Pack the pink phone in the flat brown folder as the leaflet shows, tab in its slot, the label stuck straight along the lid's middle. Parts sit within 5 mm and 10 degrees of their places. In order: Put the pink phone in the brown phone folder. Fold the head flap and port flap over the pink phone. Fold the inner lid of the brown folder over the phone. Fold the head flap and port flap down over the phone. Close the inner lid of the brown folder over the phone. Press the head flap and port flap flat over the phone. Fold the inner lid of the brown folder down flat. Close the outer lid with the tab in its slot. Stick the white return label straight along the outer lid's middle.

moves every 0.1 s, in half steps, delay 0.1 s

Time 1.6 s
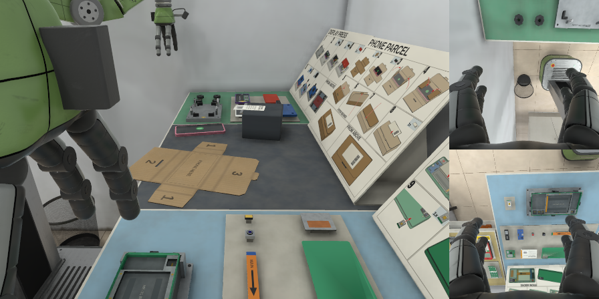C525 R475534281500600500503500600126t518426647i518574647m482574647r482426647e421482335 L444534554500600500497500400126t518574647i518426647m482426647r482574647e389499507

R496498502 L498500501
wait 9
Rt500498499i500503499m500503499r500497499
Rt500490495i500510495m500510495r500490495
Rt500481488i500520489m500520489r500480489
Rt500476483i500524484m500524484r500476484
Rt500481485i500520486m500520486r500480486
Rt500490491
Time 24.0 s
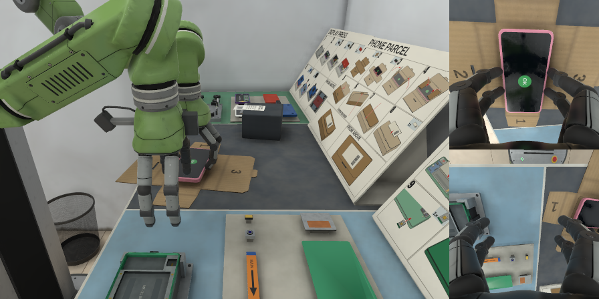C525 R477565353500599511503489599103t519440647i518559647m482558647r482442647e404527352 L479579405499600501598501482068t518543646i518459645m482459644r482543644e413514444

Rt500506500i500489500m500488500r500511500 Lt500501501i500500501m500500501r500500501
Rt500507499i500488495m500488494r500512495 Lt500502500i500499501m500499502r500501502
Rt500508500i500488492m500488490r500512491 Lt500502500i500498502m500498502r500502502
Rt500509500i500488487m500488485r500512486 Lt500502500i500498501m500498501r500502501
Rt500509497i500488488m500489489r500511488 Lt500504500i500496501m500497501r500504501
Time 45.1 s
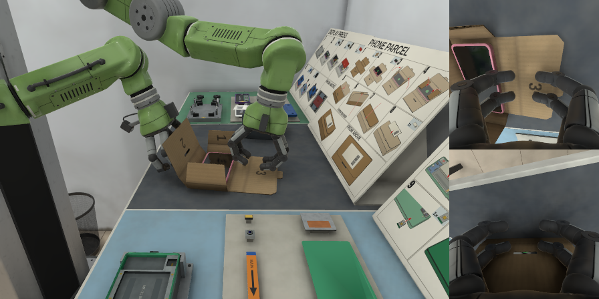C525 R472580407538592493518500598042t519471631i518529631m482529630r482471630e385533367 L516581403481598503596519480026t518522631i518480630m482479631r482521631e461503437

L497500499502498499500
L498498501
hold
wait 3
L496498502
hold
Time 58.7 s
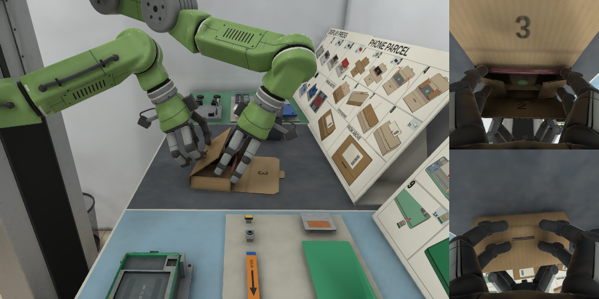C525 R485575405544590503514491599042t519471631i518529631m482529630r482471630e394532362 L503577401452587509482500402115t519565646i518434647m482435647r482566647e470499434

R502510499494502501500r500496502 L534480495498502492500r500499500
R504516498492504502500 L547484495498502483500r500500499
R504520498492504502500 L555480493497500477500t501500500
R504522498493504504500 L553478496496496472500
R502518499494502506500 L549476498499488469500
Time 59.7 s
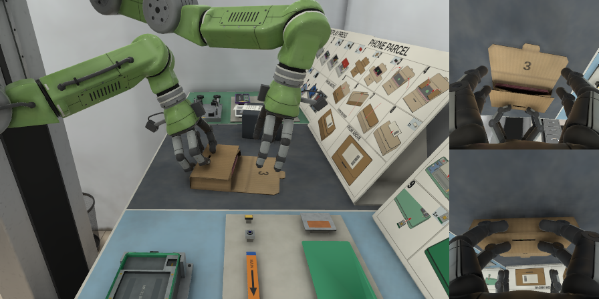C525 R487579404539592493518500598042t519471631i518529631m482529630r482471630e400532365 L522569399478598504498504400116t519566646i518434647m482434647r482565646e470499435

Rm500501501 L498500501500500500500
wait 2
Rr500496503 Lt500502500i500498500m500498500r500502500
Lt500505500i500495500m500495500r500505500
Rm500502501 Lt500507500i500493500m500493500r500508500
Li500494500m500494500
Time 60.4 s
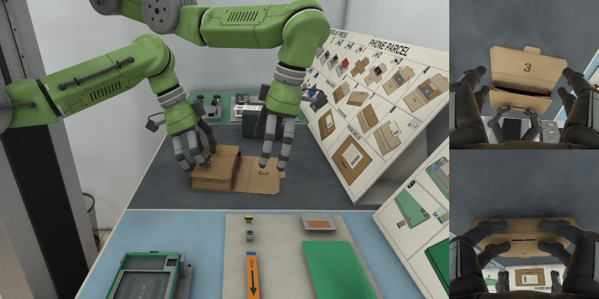C525 R487579404539592493518500598042t519471631i518529631m482529630r482471630e400532365 L523569400479598504499504400125t519571646i518429647m482429647r482571646e469500436

Lt500503500
hold
Rm500502502
hold
L502500499502494499500t500494500i500505500m500505500r500494500
L506500499504480498500t500488500i500511500m500511500r500488500
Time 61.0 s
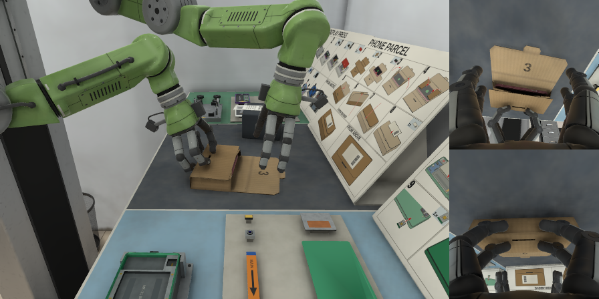C525 R487579404539592493518500598042t519471631i518529631m482528631r482471631e400532365 L523569400479598504499504400126t519574646i518426647m482426647r482574646e469500436

Rm500503501 L510500501505468497500t500488500i500512500m500512500r500488500
L511502503508462498500t500490500i500511500m500511500r500488500
L510502501508462498500t500494500i500511500m500511500r500488500
L510502501508464498500t500495500i500511500m500511500r500488500
L510504501506464499500t500495500i500511500m500511500r500488500
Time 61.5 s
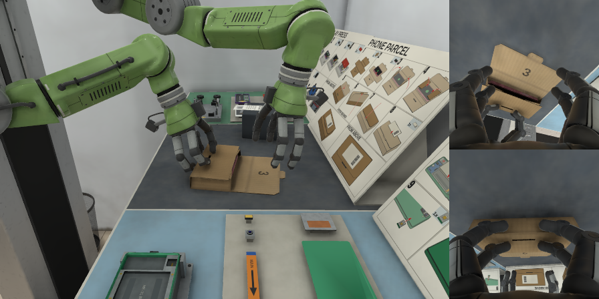C525 R487579404539592493518500598042t519471631i518529631m482529631r482471631e400532365 L525569400480598504528509404098t519558647i518444647m482443647r482555647e471500435

L510504501506462499500t500494500i500511499m500511500r500488496
L508506502508460498500t500493500i500511494m500511495r500488491
L508508502508460498500t500492500i500512490m500511491r500487486
L506510503508460498500t500491498i500513485m500512485r500488488
L505510502507458496500t500491495i500511489m500511488r500489493
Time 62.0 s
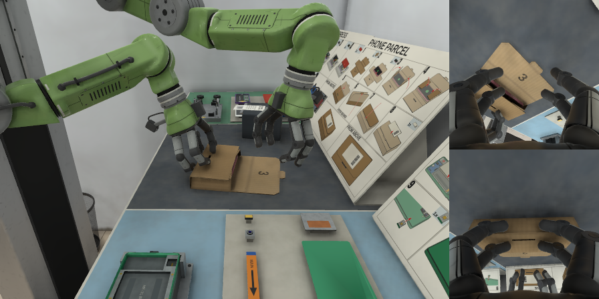C525 R487579404539592493518500598042t519471631i518529631m482529631r482471631e400532365 L528571400479598503558515420069t519548647i518462640m482462641r482534636e473500435

L505512502509458495500t500491491i500510493m500511492r500490497
L505514502508458498500t500490488i500510498m500510497r500494499
L505514502508458498500t500489488i500506499m500506499r500494499
L504514503508458498500t500490493i500505500m500505500
L504514503508460498500t500493497m500503500
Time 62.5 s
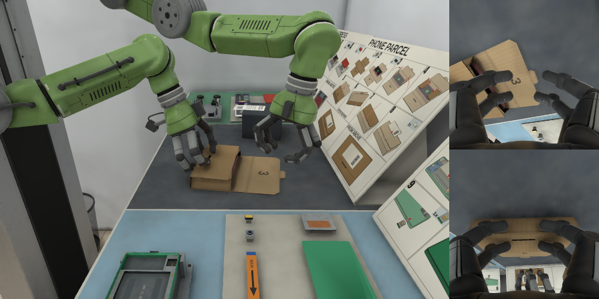C525 R487579404539592493518500598042t519471631i518529631m482529631r482471631e400532365 L530575400481598503584518448038t519531632i518477630m482476631r482523631e475502435

L505512502507464496500t500494499
L504512503505470497500t500495500i500501500
L501512502504476498500t500496500r500499500
Rm500503501 L500510500504480498500t500495499i500504498m500504498r500495498
L499510498504486498500t500500499i500501500m500501500r500499500
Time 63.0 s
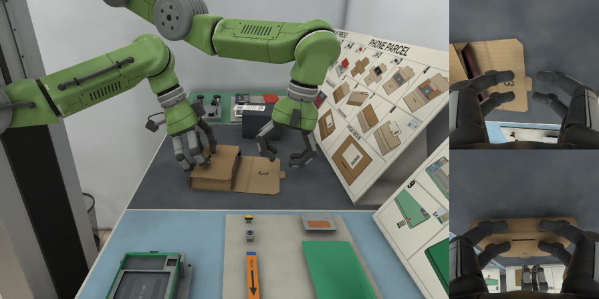C525 R487579404539592493518500598042t519471631i518529631m482529631r482471631e400532365 L531578401481598503595519475028t519523631i518479631m482478631r482521631e475503435

L499510498502490499500t500499500r500501500
L497512499501492502500i500498501
L500508500500494500500
L500504500i500499500m500499500
hold
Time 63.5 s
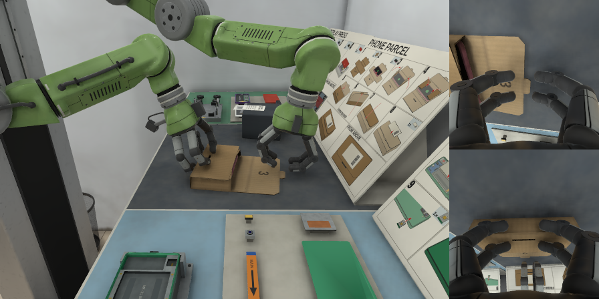C525 R487579404539592493518500598042t519471631i518529631m482529630r482471631e400532365 L531581400481598503597519483026t519521630i518479630m482479630r482521630e476503434

Rm500503502
hold
L498504501
Rr500496502 L496516502503500501500
L494522501
L492516502
L490510503
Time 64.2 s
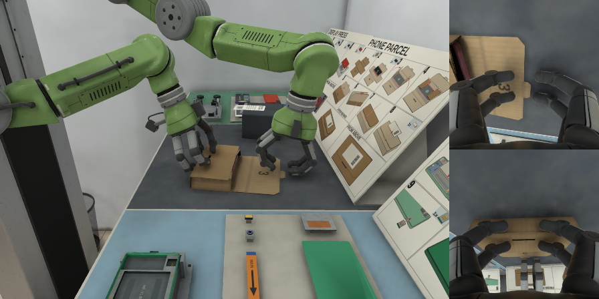C525 R487579404539592493518500598042t519471631i518529631m482529631r482471631e400532365 L530584400481598504597519483026t519521630i518479630m482479630r482521630e476503434

L488504502
L483502502
L481502503r500500501
L482502505
hold
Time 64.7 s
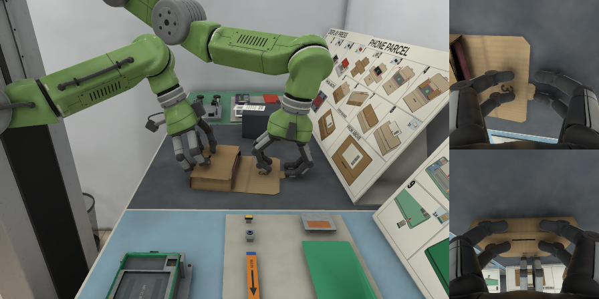C525 R487579404539592493518500598042t519471631i518529631m482529631r482471631e400532365 L528584401482598504597518483026t519521630i518479630m482479630r482525631e473506435

L489502504r500495499
Rm500502501 L490498503r500493499
L492494502r500492499
L495490503r500490498
L495490503r500488497
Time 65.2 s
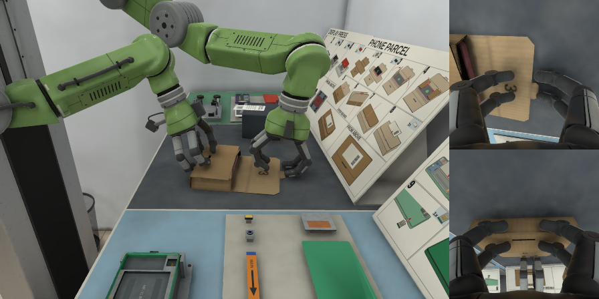C525 R487579404539592493518500598042t519471631i518529631m482529631r482471631e400532365 L527583401482598504597519483026t519521630i518479630m482479630r482528633e472507435

L492494502r500488496
L488498502r500487495
L478502505r500486495
L469506506r500485494
L463512507r500483493
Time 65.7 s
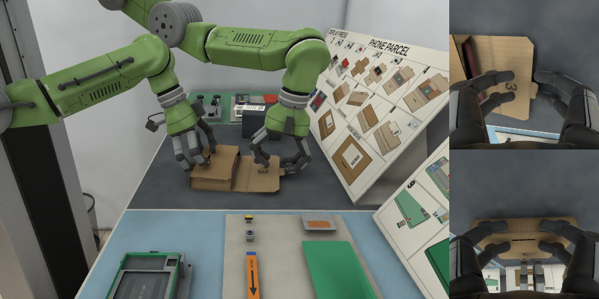C525 R487579404539592493518500598042t519471631i518529631m482529630r482470630e399532365 L526581401482598504597518483026t519521630i518479630m482479630r482529634e470508437

L471508505r500479491
R504508498m500502502 L486494503r500475490
Rr500497503 L504486498r500471488
L523494497r500470487
L527504495r500473487
